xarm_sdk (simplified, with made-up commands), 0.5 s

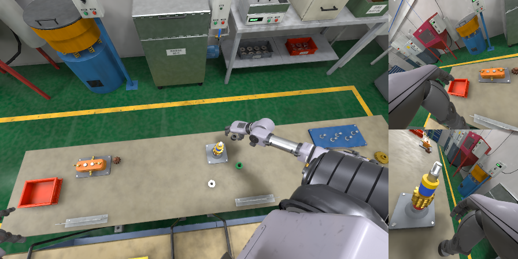R 282 -459 112, 0 0 -100, 97 26 0, 56, tips 15 12 124, 24 82 125, 5 83 125, -11 40 66, -27 38 59. L 593 425 359, 0 0 -100, -100 0 0, 96, tips 15 12 123, 26 -105 124, 5 -106 125, -16 -106 122, -40 -102 103. Base. Camera 201 -43 990, 29 -30 -91, -72 -69 0
right.set_servo_cartesian([282.0, -458.5, 112.4, -179.9, -0.1, 105.0])
right.set_gripper_position(494)
right.move_thumb(14.9, 11.6, 124.3)
right.move_index(23.7, 82.3, 125.5)
right.move_middle(5.0, 82.5, 125.4)
right.move_ring(-11.3, 39.9, 65.8)
right.move_little(-27.1, 37.9, 59.2)
left.set_servo_cartesian([592.6, 424.5, 359.4, 180.0, 0.0, -90.0])
left.set_gripper_position(850)
left.move_thumb(15.0, 12.0, 123.1)
left.move_index(25.9, -105.4, 124.4)
left.move_middle(5.0, -106.2, 125.3)
left.move_ring(-16.1, -106.3, 121.7)
left.move_little(-39.7, -102.0, 103.2)
base.move(0.0, 0.0, 0.0)

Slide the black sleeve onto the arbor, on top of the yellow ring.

right.set_servo_cartesian([263.0, -509.5, 63.1, -180.0, -0.1, 109.8])
right.set_gripper_position(497)
right.move_thumb(14.9, 11.1, 124.3)
right.move_index(24.2, 82.7, 125.5)
right.move_middle(5.0, 82.6, 125.4)
right.move_ring(-11.5, 39.9, 65.9)
right.move_little(-27.2, 37.9, 59.3)
left.set_servo_cartesian([592.5, 424.6, 359.3, 180.0, 0.0, -90.0])
base.move(-0.1, -0.3, 0.0)
